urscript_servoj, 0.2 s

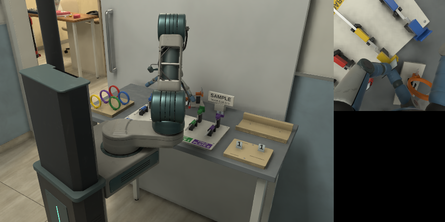R joints 53 -90 21 99 -6 58 32, 468 124 96, 0 7 -100, 99 17 1, 0, tips 0 -7 156, 126 0 136, 0 7 156, -125 0 137. Torso joints 574. Base. Camera -541 -725 682, 68 58 -45, 65 -76 1
servoj([0.9330, -1.5713, 0.3607, 1.7309, -0.1085, 1.0094, 0.5609])
rq_move(255)
set_thumb([0.000, -0.007, 0.156])
set_index([0.126, 0.000, 0.136])
set_middle([0.000, 0.007, 0.156])
set_ring([-0.125, 0.000, 0.137])
set_torso([0.574])
set_base([0.000, 0.000, 0.0000])

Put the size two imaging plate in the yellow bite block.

servoj([0.8926, -1.6023, 0.3671, 1.7323, 0.0133, 1.0312, 0.5274])
set_thumb([0.000, 0.013, 0.143])
set_middle([0.000, -0.026, 0.129])
set_ring([-0.125, 0.000, 0.136])
set_base([0.000, 0.000, -0.0001])
